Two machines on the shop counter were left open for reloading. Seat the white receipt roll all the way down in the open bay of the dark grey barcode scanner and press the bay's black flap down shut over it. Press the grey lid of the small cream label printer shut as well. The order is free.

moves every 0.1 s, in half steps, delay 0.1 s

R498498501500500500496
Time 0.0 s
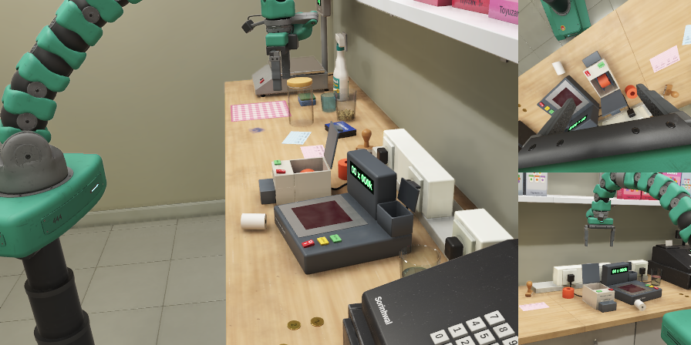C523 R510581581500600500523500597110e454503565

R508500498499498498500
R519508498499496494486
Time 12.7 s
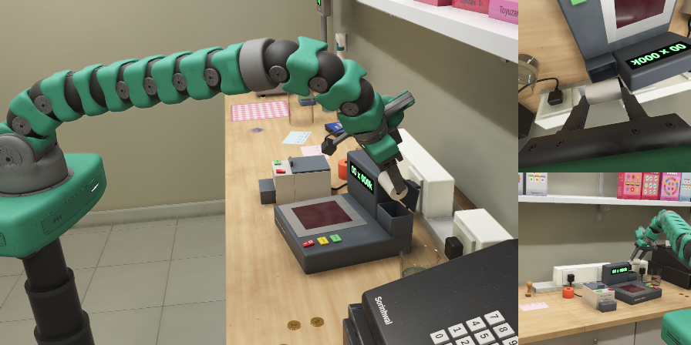C523 R561613494540588525478483596056e478553500

hold
R504510505
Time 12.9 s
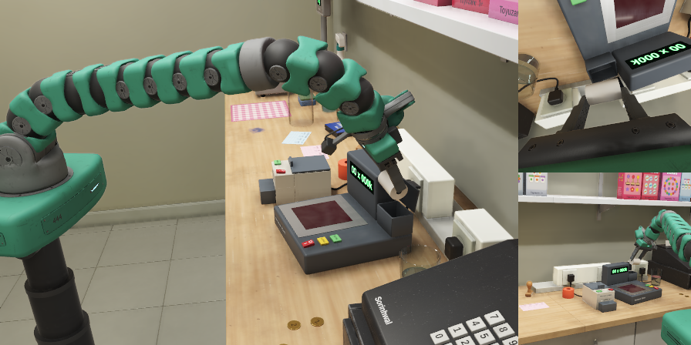C523 R561613494540588525478483596056e478553500

R510526511
R511538515
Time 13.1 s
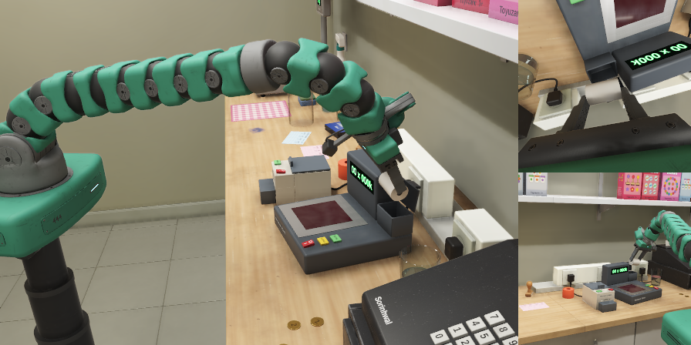C523 R562615495540588525478483596056e479554500

R509540514
R507534510
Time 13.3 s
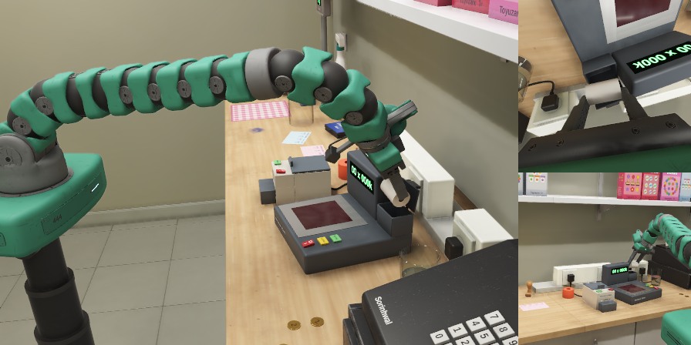C523 R563620497540588526478482596056e480557501

R503526505
R499518503
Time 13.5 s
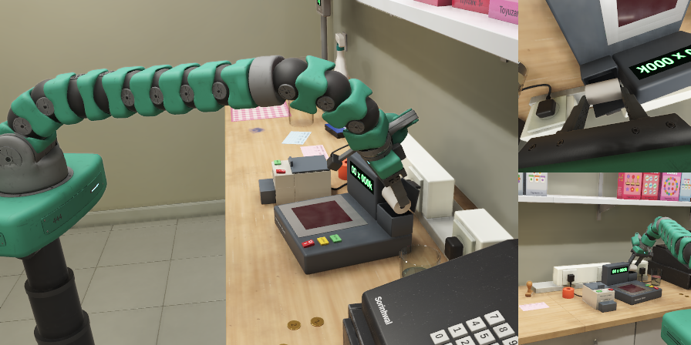C523 R564624498540588525478482596056e481560502

R496516502
R496516502
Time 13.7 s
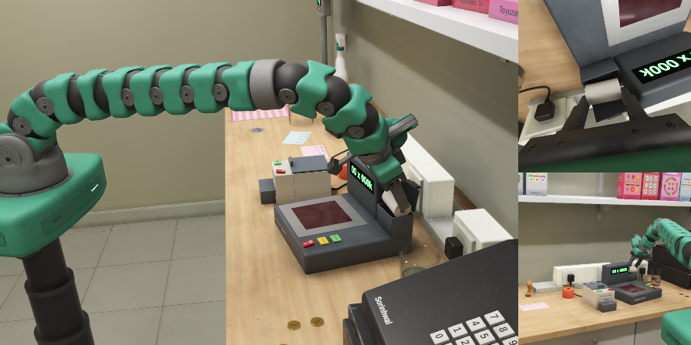C523 R564626498540588525478483596056e481561502

R496514502
R498508501
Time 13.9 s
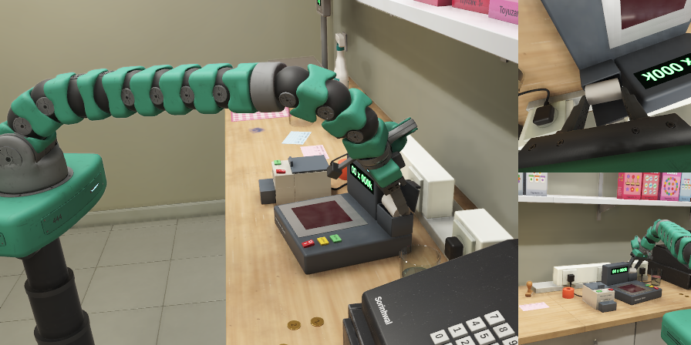C523 R564628498540588525478482596056e481562502

hold
hold
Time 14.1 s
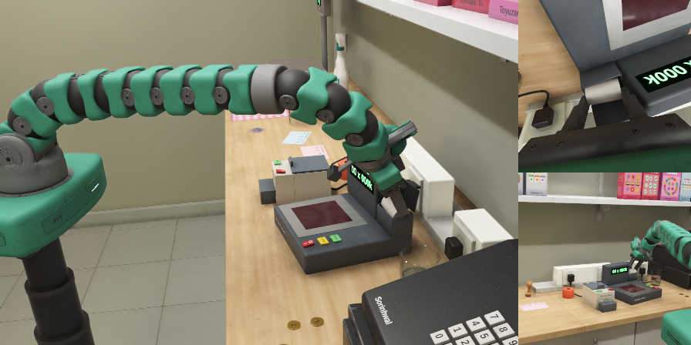C523 R564629498540588525478482596056e481562502

R499496498500500500510
R498496496500500500504
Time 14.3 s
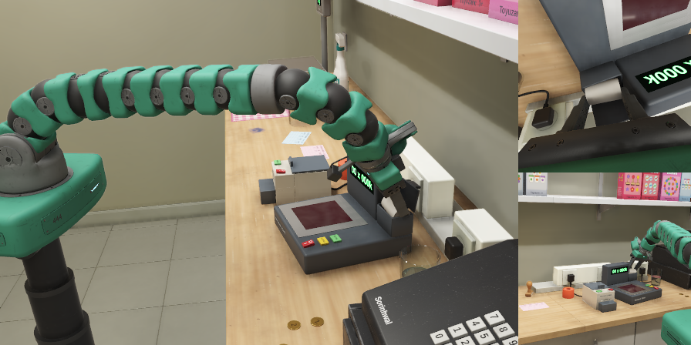C523 R564629498540588525478483596056e481562502

hold
R498494496
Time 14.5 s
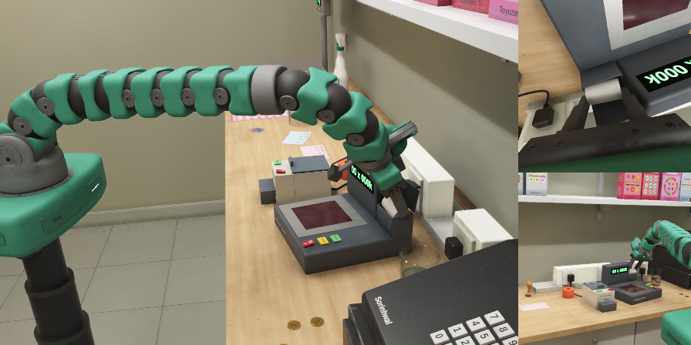C523 R564629498540588525478482596065e481563502

R499482498
R499466498497500499500
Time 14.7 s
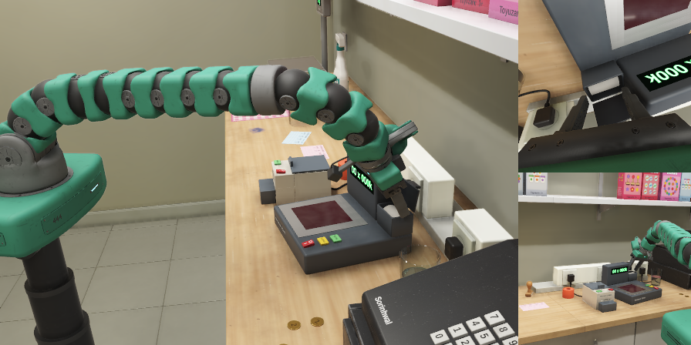C523 R564629498540588525478482596060e481563502

R500446500492500497500
R503438503488500497480
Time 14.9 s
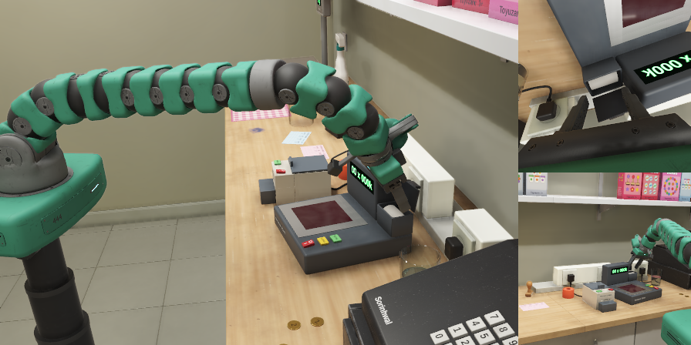C523 R564624497541588524478484596060e481561502

R505448502488500497500
R508462503490500498500
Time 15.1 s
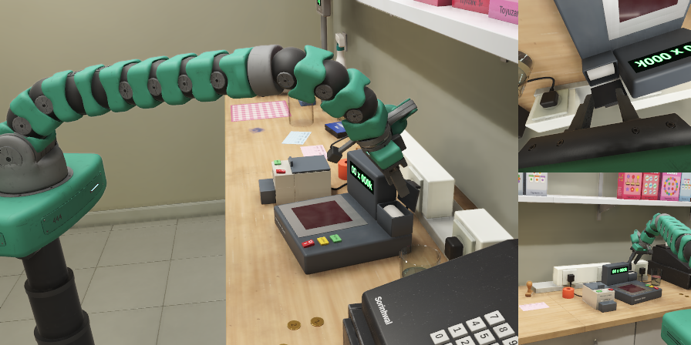C523 R565618497542589520477489597040e481555504

R503478503493500499500
hold
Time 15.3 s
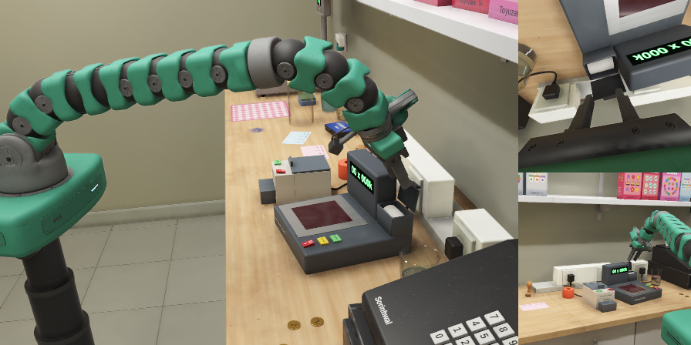C523 R566615498542589517478492597040e481553506

hold
hold
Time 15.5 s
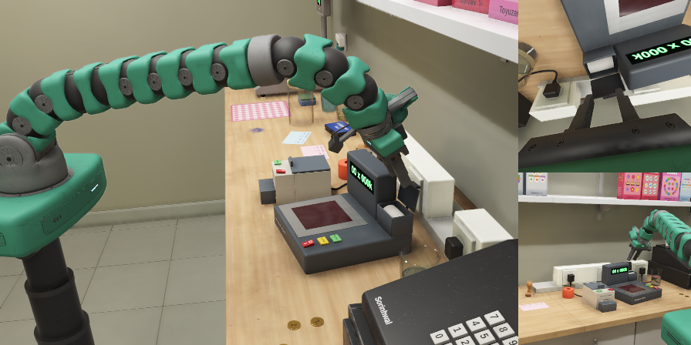C523 R566614498542589516477493597040e481552507

R511498504500500496500
R522498510498500490500
R533498513496500486500
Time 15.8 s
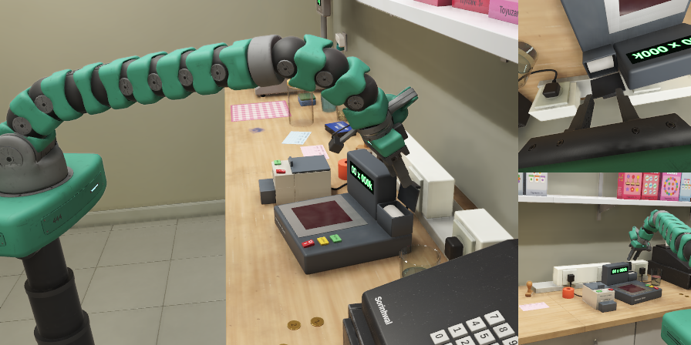C523 R567614498543589516477493597040e481553507

R534496515495500485500
R532504512495500485500
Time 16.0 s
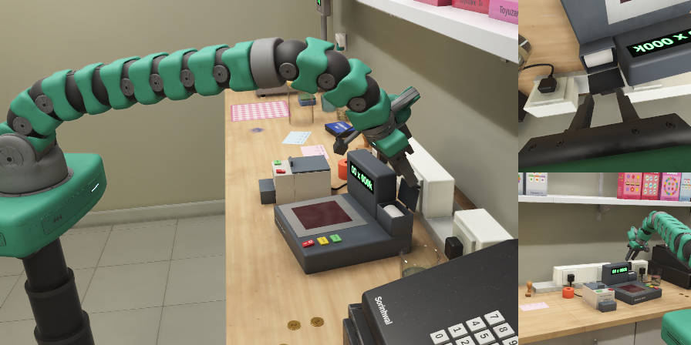C523 R570615499548587515477496597040e482554509

R525508511497500488500
R507512506
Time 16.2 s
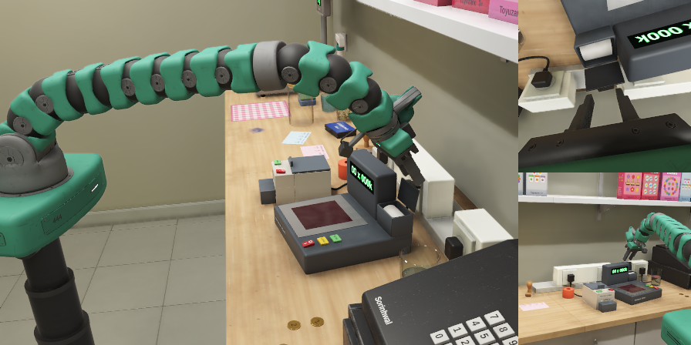C523 R574615501552584513477499597040e482555510

R491512500499500498500
R473506495498500505500
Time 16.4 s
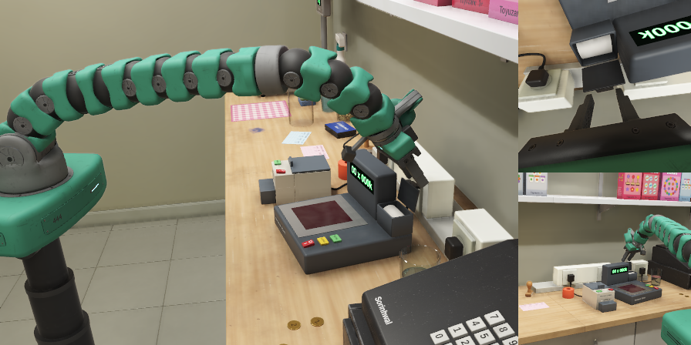C523 R575618501554583513477500597040e482556511

R463506495498500510500e488480503
R462512493497500512500
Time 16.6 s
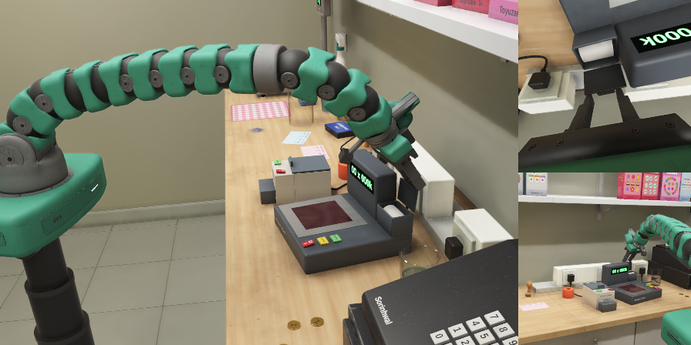C523 R574618501554583513477500597040e481553510

R464512493497500512500
R466516494497500512500
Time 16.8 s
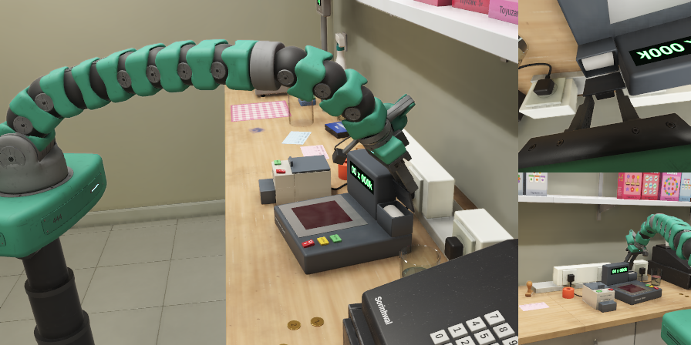C523 R569620500549586512477500597040e480551511

R469522495497500512500
R477524493498500510500
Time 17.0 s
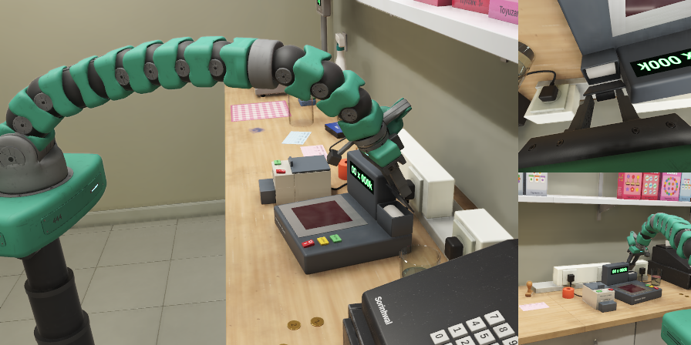C523 R565622499545589511477500597040e479550511

R482524495499500507500
R490520498
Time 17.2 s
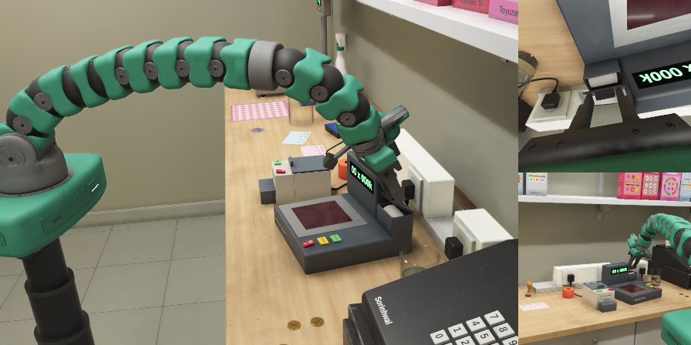C523 R563625498542590510477500597040e479551510

R496514500
R496512500498500501500
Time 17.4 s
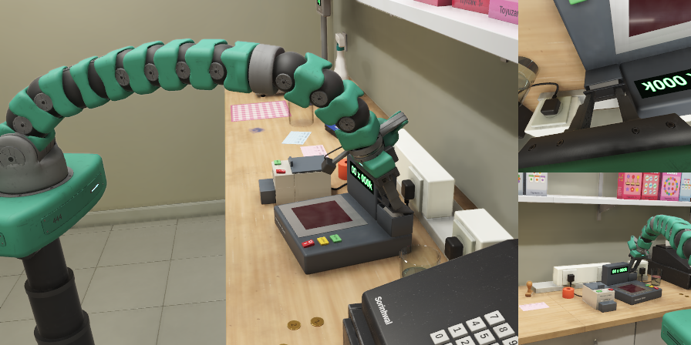C523 R562628498540591510477500597040e480552510

R496510502
R496508502
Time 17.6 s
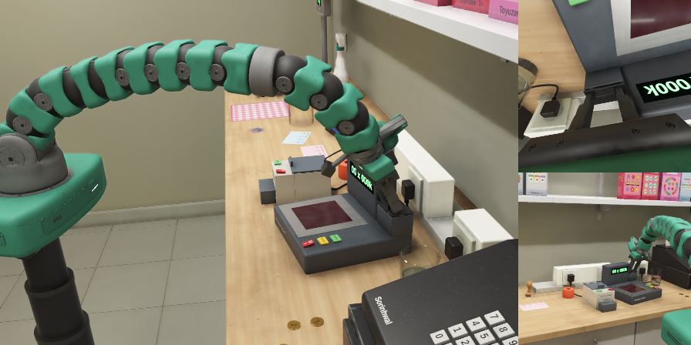C523 R562629498540591509477500597040e480553510

hold
hold
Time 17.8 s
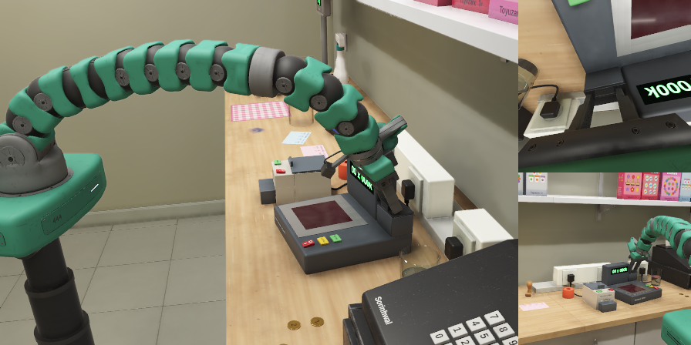C523 R562629498541591509477500597040e480553510

R496492500
R495476498
R489452496
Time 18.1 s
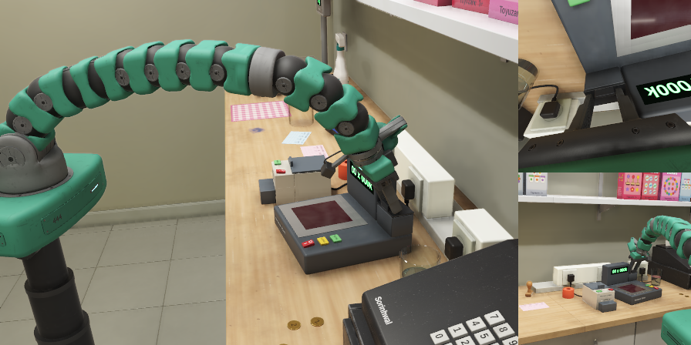C523 R561629498540591509477500597040e480552510

R482436495
R466428489
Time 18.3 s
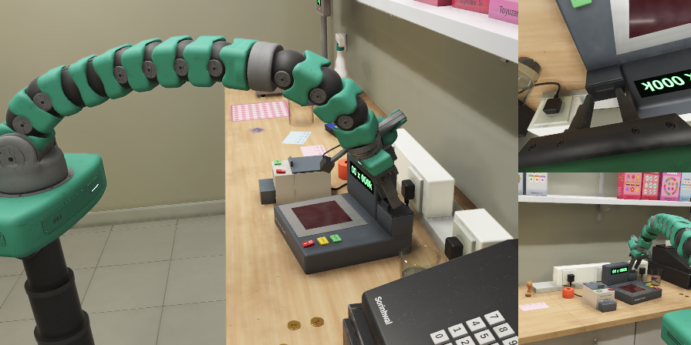C523 R561625498540591509477501597040e478549510

R456428485
R456430485
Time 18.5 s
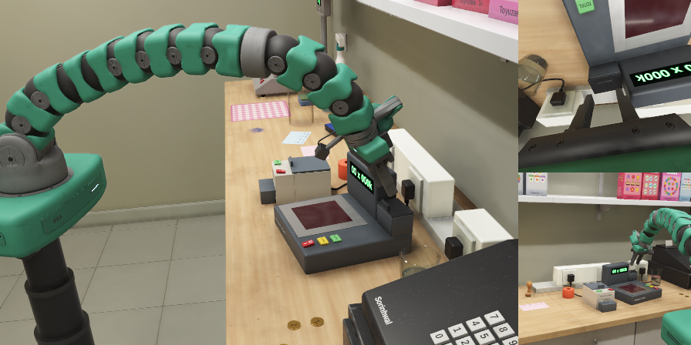C523 R557617497540591509477501597040e475541509

R461444487501500502540
R473458490501500502540
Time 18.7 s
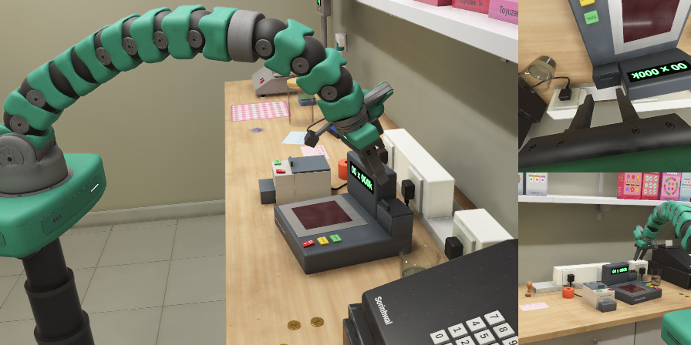C523 R552610495541591509477501597040e470533507

R481470493501500502540
R490484498500500500540
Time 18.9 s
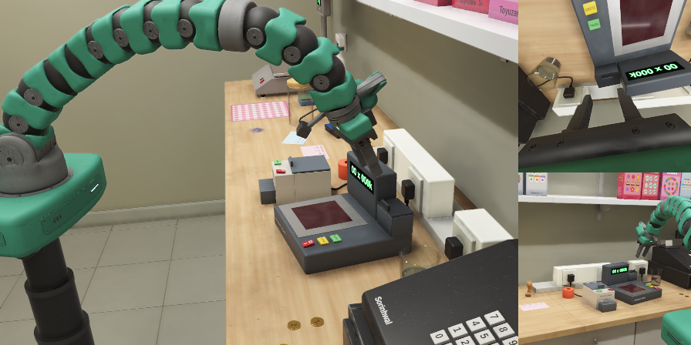C523 R549605494540591509477500597061e467529506

R496494500500500500530
hold
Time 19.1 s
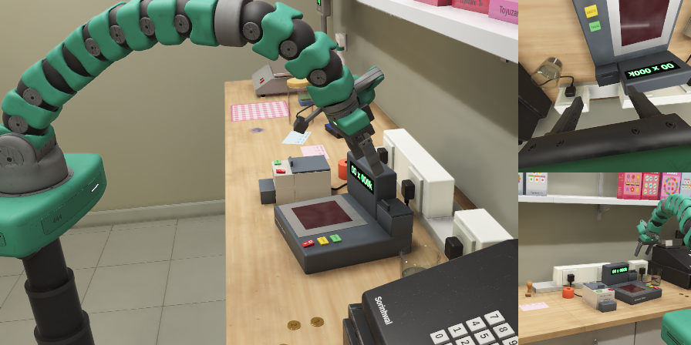C523 R548603493540591509477500597080e466527505

hold
hold
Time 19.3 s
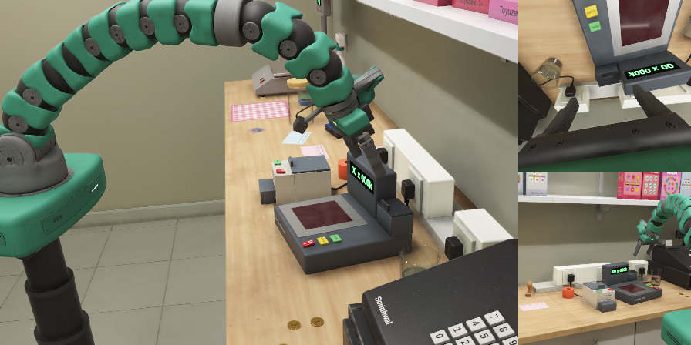C523 R548603494540591509477500597110e466527505

hold
hold
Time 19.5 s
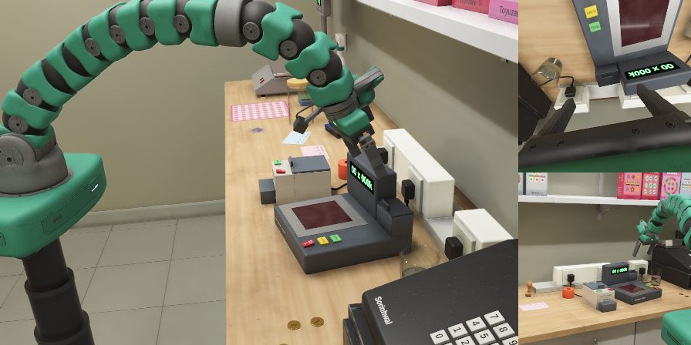C523 R548603494540591509477500597110e466527505

hold
hold
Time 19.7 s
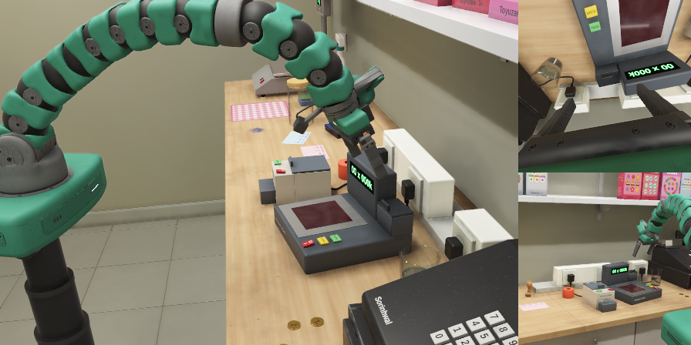C523 R548603494540591509477500597110e466527505

hold
hold
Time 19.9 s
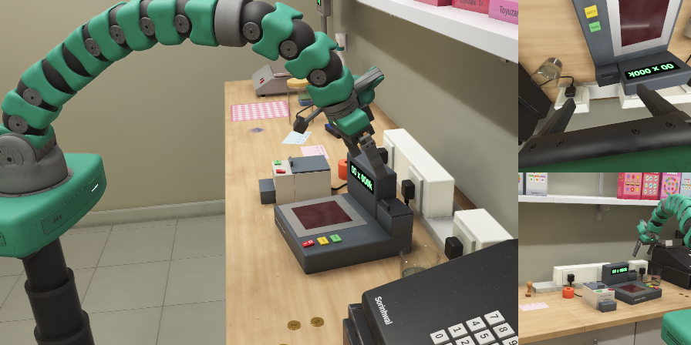C523 R548603494540591509477500597110e466527505

hold
hold
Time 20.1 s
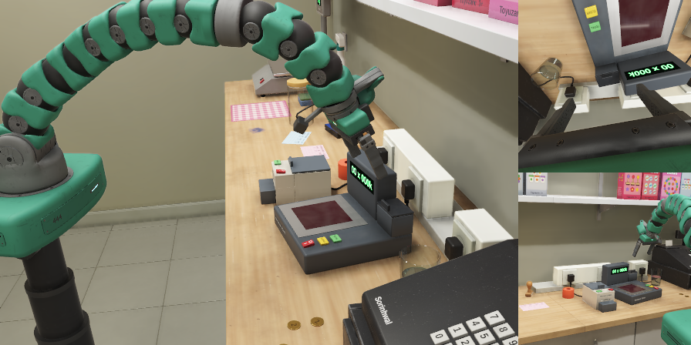C523 R548603494540591509477500597110e466527505

done
